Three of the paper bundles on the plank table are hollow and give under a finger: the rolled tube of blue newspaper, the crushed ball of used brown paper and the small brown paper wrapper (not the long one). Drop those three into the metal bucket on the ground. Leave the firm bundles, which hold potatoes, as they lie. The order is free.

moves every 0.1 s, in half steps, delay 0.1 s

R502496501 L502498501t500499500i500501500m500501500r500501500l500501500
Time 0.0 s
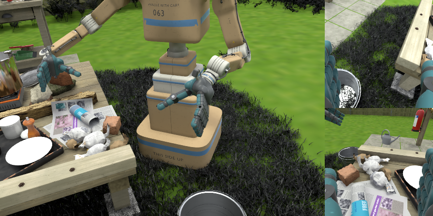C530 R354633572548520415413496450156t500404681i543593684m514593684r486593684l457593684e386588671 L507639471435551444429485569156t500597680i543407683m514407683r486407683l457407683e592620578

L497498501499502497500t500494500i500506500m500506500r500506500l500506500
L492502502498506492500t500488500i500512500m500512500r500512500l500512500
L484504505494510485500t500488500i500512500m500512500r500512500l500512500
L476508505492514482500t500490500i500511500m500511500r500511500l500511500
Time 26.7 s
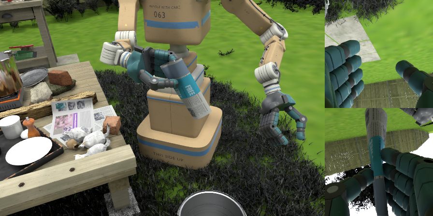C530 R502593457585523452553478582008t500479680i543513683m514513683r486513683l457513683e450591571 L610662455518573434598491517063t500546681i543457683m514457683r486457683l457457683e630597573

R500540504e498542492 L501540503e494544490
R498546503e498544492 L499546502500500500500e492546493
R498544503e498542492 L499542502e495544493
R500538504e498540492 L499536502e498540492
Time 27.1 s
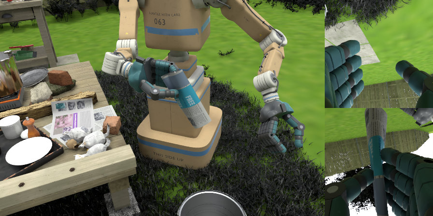C530 R502603456585523452553478582008t500479680i543513683m514513683r486513683l457513683e450602571 L610672455519574435598490517063t500546681i543457683m514457683r486457683l457457683e630606573

R500536504501500498500e499540490 L498534503e498538492
R500536504e499540490 L500536504e498538492
R500534504e499540490 L501534503e500536491
R501536503e499540490 L502534501e499536490
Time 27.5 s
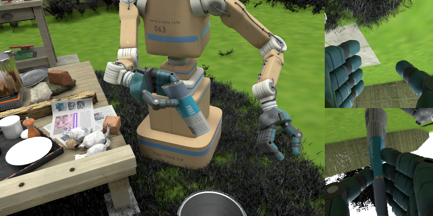C530 R502613456585523452553477582008t500479680i543513683m514513683r486513683l457513683e450613570 L610681455519574435598490517063t500546681i543457683m514457683r486457683l457457683e630613572

R501534503e499540490 L501534503e499536490
R498532503e499540490 L499532502e499536490
R498532503e497540489 L499532502e499536490
R499534502e499542490 L501532503e499536490
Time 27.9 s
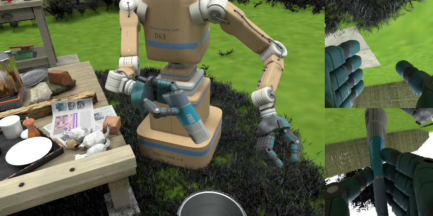C530 R502621457585523452552477582008t500479680i543513683m514513683r486513683l457513683e450623570 L610690455519574435598490517063t500546681i543457683m514457683r486457683l457457683e632619571

R501534503e499542490 L501534503e500534488
R500534504e499544490 L499534502e500536488
R500538504e499544490 L499536502e497538489
R501538503e499544490 L501536503e497536489
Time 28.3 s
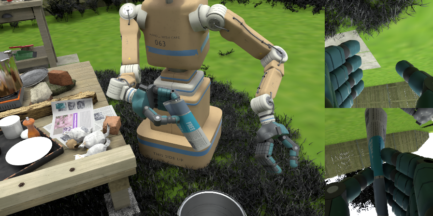C530 R502630457585523452552478582008t500479680i543513683m514513683r486513683l457513683e450634569 L610698455519574435598490517063t500546681i543457683m514457683r486457683l457457683e633625570

R501534503e499542490 L501534503e500534488
R498532503e497544489 L501534503501500498500e500534488
R498536503e499544490 L499536502e498536487
R501536503e499544490 L500534500e500534488
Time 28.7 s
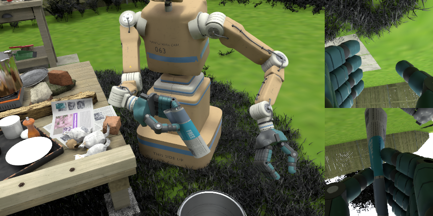C530 R502638457585523452552478582008t500479680i543513683m514513683r486513683l457513683e450645569 L610707455519574435598490517063t500546681i543457683m514457683r486457683l457457683e634631568

R501532503e499544490 L500530500e502530488
R501532503500500500500e499544490 L501532503e501530489
R499536502e499544490 L501534503e500532488
R501536503e499546490 L499536502e499536490
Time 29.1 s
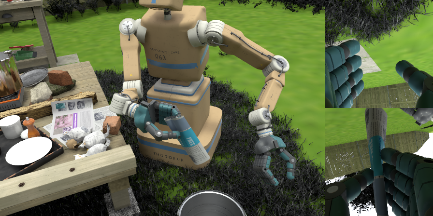C530 R502647457585523452553477582008t500479680i543513683m514513683r486513683l457513683e451656568 L610716455519574435598490517063t500546681i543457683m514457683r486457683l457457683e635636566

R501534503e499546490 L499534502e500534488
R501534503e499546490 L500534500e501530487
R499534502e499546490 L500534500e501530487
R498536503e498548492 L500536500e498532487
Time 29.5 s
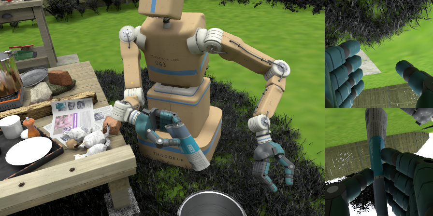C530 R502656457585523452552477582008t500479680i543513683m514513683r486513683l457513683e451667567 L610724455519574435598490517063t500546681i543457683m514457683r486457683l457457683e636641563

R499532502e499546490 L500532500e499528486
R501528503e500544488 L500528500497500501500e502524485
R501522503497498501500e500544488 L500522500e504516481
R501514503e500534488 L497516501e502512480
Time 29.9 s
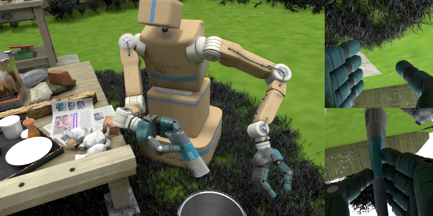C530 R502664457585523452552477582008t500479680i543513683m514513683r486513683l457513683e451678566 L610733455519573435598490517063t500546681i543457683m514457683r486457683l457457683e637645560

R499506502e498520492 L498506499e500512488
hold
hold
R501498503500500500500
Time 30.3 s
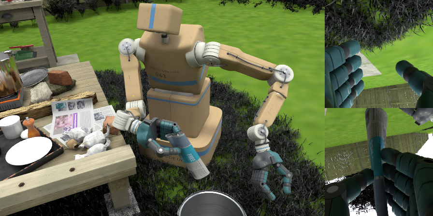C530 R502666457585523452552478583008t500479680i543513683m514513683r486513683l457513683e451684564 L609735455519573434598490517063t500546681i543457683m514457683r486457683l457457683e639644557

R499500502
hold
hold
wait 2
R511508485495496502500
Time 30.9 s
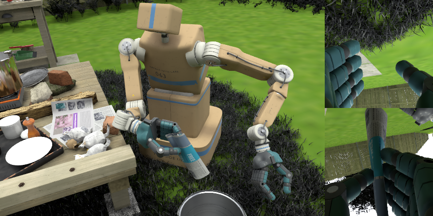C530 R502666457585523452552478583008t500479680i543513683m514513683r486513683l457513683e451684564 L610736455519573435598490517063t500546681i543457683m514457683r486457683l457457683e638645557

R524518465489492503500
R535524451484490505500
R538526444481488505500
R536528444482486504500
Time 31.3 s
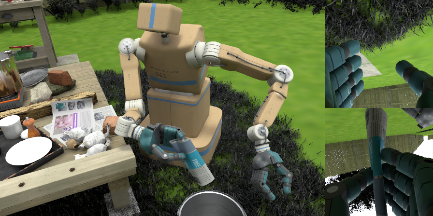C530 R507670450587521455548486587008t500479680i543513683m514513683r486513683l457513683e451679559 L610736455519573435598490517063t500546681i543457683m514457683r486457683l457457683e638645557

R532524451484488505500
R524518461486492504500
R519512470489496503500
R509506484
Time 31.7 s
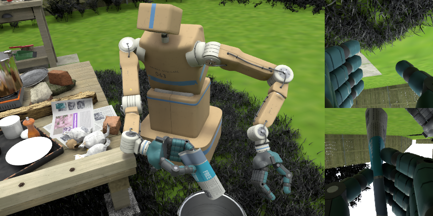C530 R515676438591519462539498592008t500479680i543513683m514513683r486513683l457513683e450665547 L610736455519573435598490517063t500546681i543457683m514457683r486457683l457457683e638645557

R501498498499500502500
hold
R500494504
hold
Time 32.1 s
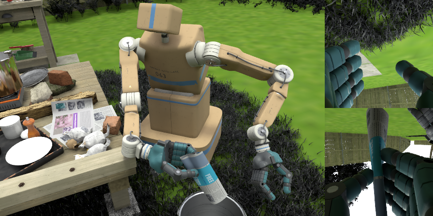C530 R516677436591519462538500592008t500479680i543513683m514513683r486513683l457513683e450660544 L610736455519573435598490517063t500546681i543457683m514457683r486457683l457457683e638645557

hold
hold
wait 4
Rt500498500i500501500m500501500r500501500l500501500
Rt500488501i500513501m500513501r500513501l500513501
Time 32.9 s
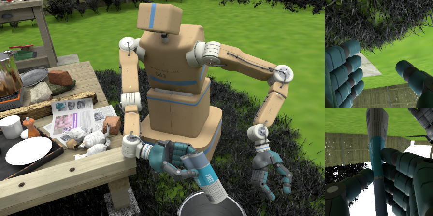C530 R516677436591519462538500592008t500479680i543513683m514513683r486513683l457513683e450660544 L610736455519573435598490517063t500546681i543457683m514457683r486457683l457457683e638645557

Rt500474501i500526501m500526501r500526501l500526501
Rt500473500i500531500m500531500r500531500l500531500
Rt500476499
Rt500485499i500514499m500514499r500514499l500514499
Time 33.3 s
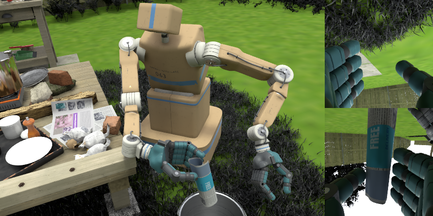C530 R516677436591519462538500592056t500458681i543540684m514540684r486540684l457540684e450660544 L610736455519573435598490517063t500546681i543457683m514457683r486457683l457457683e638645557

hold
hold
hold
hold
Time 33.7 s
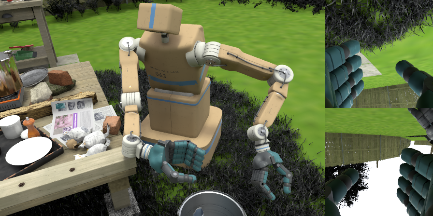C530 R516677436591519462538500592076t500448680i543550684m514550684r486550684l457550684e450660544 L610736455519573435598490517063t500546681i543457683m514457683r486457683l457457683e638645557

hold
hold
hold
hold
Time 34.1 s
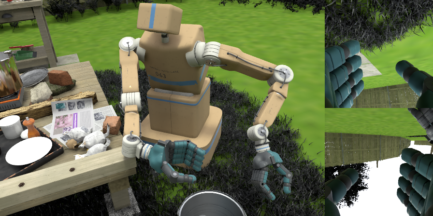C530 R516677436591519462538500592077t500447680i543550684m514550684r486550684l457550684e450660544 L610736455519573435598490517063t500546681i543457683m514457683r486457683l457457683e638645557

hold
hold
hold
hold
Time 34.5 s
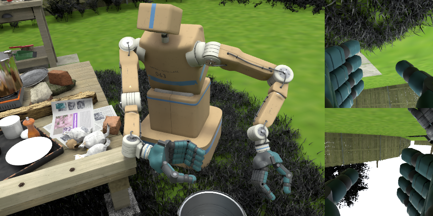C530 R516677436591519462538500592077t500447680i543550684m514550684r486550684l457550684e450660544 L610736455519573435598490517063t500546681i543457683m514457683r486457683l457457683e638645557

hold
hold
hold
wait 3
R486488501504504505500t500501500i500499500m500499500r500499500l500499500
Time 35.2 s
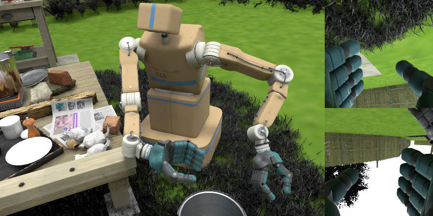C530 R516677436591519462538500592077t500447680i543550684m514550684r486550684l457550684e450660544 L610736455519573435598490517063t500546681i543457683m514457683r486457683l457457683e638645557

R472480496508508511500t500507500i500493500m500493500r500493500l500493500
R459472491510512515500t500501500i500499500m500499500r500499500l500499500
R451468489514514519500t500504500i500499500m500499500r500499500l500499500
R440464489517518523500i500498500m500498500r500498500l500498500
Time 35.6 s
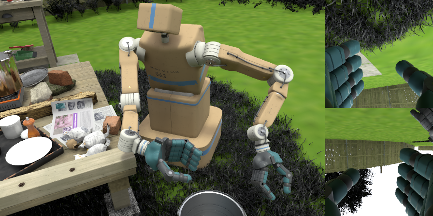C530 R510674434587527458544498590070t500450680i543546684m514546684r486546684l457546684e448662545 L610736455519573435598490517063t500546681i543457683m514457683r486457683l457457683e638645557

R432462490517522523500t500505500i500495500m500495500r500495500l500495500
R428464494518526521500t500505500i500495500m500495500r500495500l500495500
R426464497519528520500t500505500i500495500m500495500r500495500l500495500
R423464503517528519500t500502500i500499500m500499500r500499500l500499500
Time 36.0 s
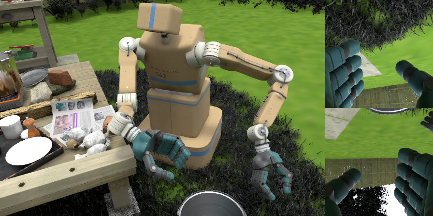C530 R496667431573546450558495581064t500453681i543543684m514543684r486543684l457543684e444661544 L610736455519573435598490517063t500546681i543457683m514457683r486457683l457457683e638645557

R421464506517528519500t500505499i500498499m500498499r500498499l500498499
R416466510519528515500t500501500i500499500m500499500r500499500l500499500
R415466517518530512500t500504500i500498500m500498500r500498500l500498500
R408468524519530511500t500501500
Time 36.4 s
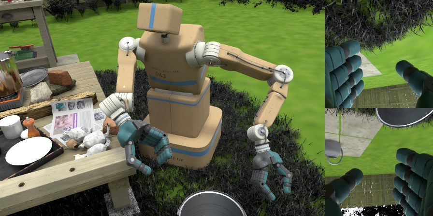C530 R478660432554562443575494565058t500456680i543541683m514541683r486541683l457541683e440658543 L609736455519573435598490517063t500546681i543457683m514457683r486457683l457457683e638645557

R405470531518530508500t500503500
R400472536518530505500t500501500
R401476541517528503500t500500501
R403480546515526502500t500499500
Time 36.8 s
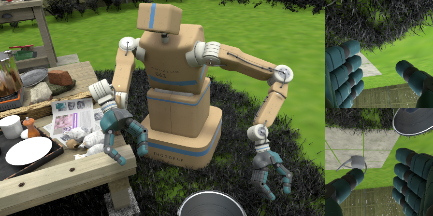C530 R457654438537572441589491545055t500458680i543540684m514540684r486540684l457540684e431657543 L610736455519573435598490517063t500546681i543457683m514457683r486457683l457457683e638645557

R403486551516526500500
R404492556515524497500
R405496559514522496500
R408500561515522494500
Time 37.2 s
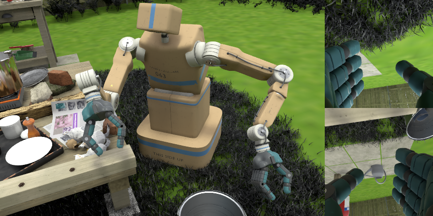C530 R435652449526578443596486524056t500457681i543540684m514540684r486540684l457540684e418657547 L610736455519573435598490517063t500546681i543457683m514457683r486457683l457457683e638645557

R411504565513520493500
R412508567513520493500
R413512570513520493500
R416514572513520493500
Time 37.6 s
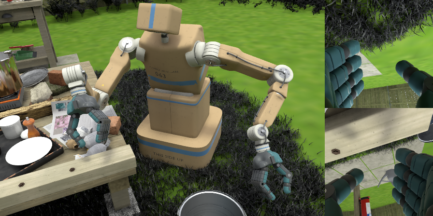C530 R415653463520582446598480507056t500457680i543540684m514540684r486540684l457540684e402658556 L610736455519573435598490517063t500546681i543457683m514457683r486457683l457457683e638645557

R420518574514520492500
R422520578514520492500
R426522580516520493500
R429524582517520494500
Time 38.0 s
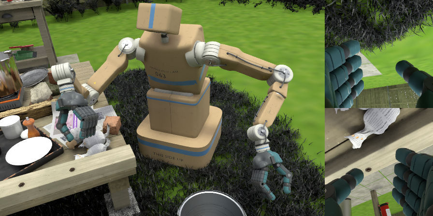C530 R398657479517585451596475489056t500457680i543540684m514540684r486540684l457540684e386658570 L610736455519573435598490517063t500546681i543457683m514457683r486457683l457457683e638645557

R434524580519520495500
R439522576521520496500
R446520568521516496500
R452518560518514496500
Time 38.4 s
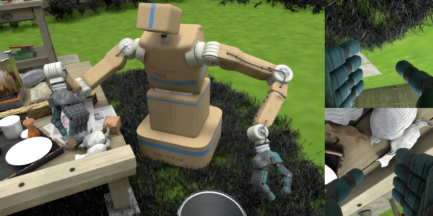C530 R383663496514591460592473471056t500457680i543540684m514540684r486540684l457540684e374655586 L610736455519573435598490517063t500546681i543457683m514457683r486457683l457457683e638645557

R463514550517512498500
R471508539514510499500
R476506530510506499500
R488504518504504500500
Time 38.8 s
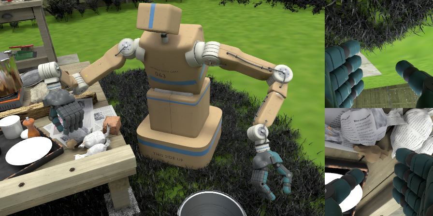C530 R375667507512595470588476459056t500457680i543540684m514540684r486540684l457540684e369652593 L610736455519573435598490517063t500546681i543457683m514457683r486457683l457457683e638645557

R496500507502502501500
hold
hold
hold
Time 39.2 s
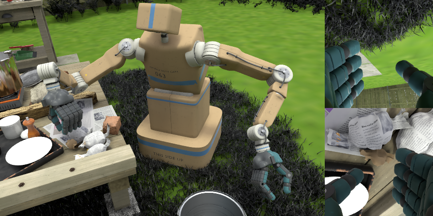C530 R373668509512595472587477457056t500457680i543540684m514540684r486540684l457540684e368652595 L610736455519573435598490517063t500546681i543457683m514457683r486457683l457457683e638645557

hold
R500496500
hold
hold
R499498502
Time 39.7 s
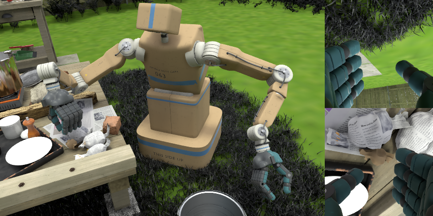C530 R373667508512595472587477457056t500457680i543540684m514540684r486540684l457540684e369652594 L610736455519573435598490517063t500546681i543457683m514457683r486457683l457457683e638645557

hold
R499500502
R499516497500498500500
R499534493499498497500
R499546490499498497500
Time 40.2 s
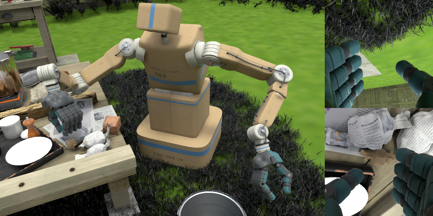C530 R373670508512595473587477458056t500457680i543540684m514540684r486540684l457540684e369653594 L610736455519573435598490517063t500546681i543457683m514457683r486457683l457457683e638645557

R500550491
R502548492500498500500
R504540493
R503530495
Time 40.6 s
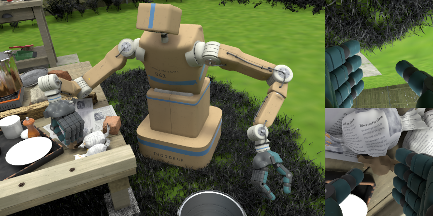C530 R373681505514595473588476459056t500457680i543540684m514540684r486540684l457540684e373659594 L610736455519573435598490517063t500546681i543457683m514457683r486457683l457457683e638645557

R501522498
R502510501
hold
hold
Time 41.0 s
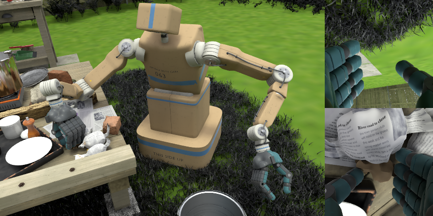C530 R374686504514595473588476459056t500457680i543540684m514540684r486540684l457540684e375663594 L610736455519573435598490517063t500546681i543457683m514457683r486457683l457457683e638645557

hold
R500498500t500503500i500497500m500497500r500497500l500497500
R503500499t500509500i500492500m500492500r500492500l500492500
R504500497t500512500i500488500m500488500r500488500l500488500
R504500497t500512500i500488500m500488500r500488500l500488500
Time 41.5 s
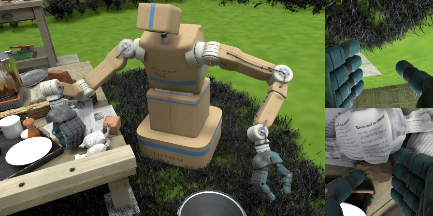C530 R374686504514595473588476459048t500461681i543535684m514535684r486535684l457535684e375663594 L610736455519573435598490517063t500546681i543457683m514457683r486457683l457457683e638645557

R505500498t500512500i500488500m500488500r500488500l500488500
R504500500t500512500i500488500m500488500r500488500l500488500
R504500500t500513500i500488500m500488500r500488500l500488500
R503502499t500512500i500494500m500494500r500494500l500494500
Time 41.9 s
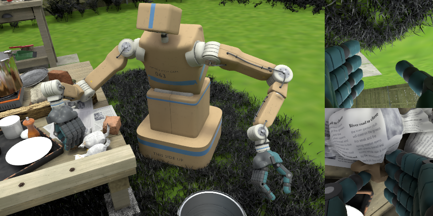C530 R375687503513595473588476459022t500472681i543521684m514521684r486521684l457521684e376664593 L610736455519573435598490517063t500546681i543457683m514457683r486457683l457457683e638645557

R503500499t500503499i500498499m500498499r500498499l500498499
Rt500507498i500496499m500496499r500496499l500496499
Rt500510496i500494498m500494498r500494498l500494498
Rt500512495i500493498m500493498r500493498l500493498
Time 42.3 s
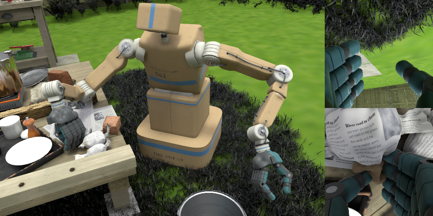C530 R376687503514595473588476459015t500476681i543517684m514517684r486517684l457517684e376664593 L610736455519573435598490517063t500546681i543457683m514457683r486457683l457457683e638645557

Rt500511496
Ri500496499m500496499r500496499l500496499
hold
hold
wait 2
